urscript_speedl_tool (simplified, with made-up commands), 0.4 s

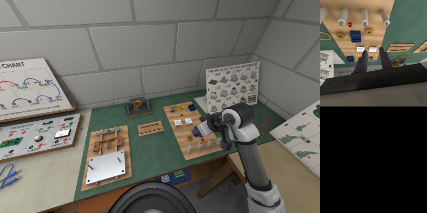R 172 455 321, -24 88 40, -85 1 -53, 30. Base. Camera 590, 0 69 72, 100 0 0

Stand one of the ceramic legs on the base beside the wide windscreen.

speedl(in_tool([0.124, -0.015, -0.012, -0.07, -0.19, -0.12]), a=5)
rq_move(186)
set_base([0.000, 0.000, 0.000])
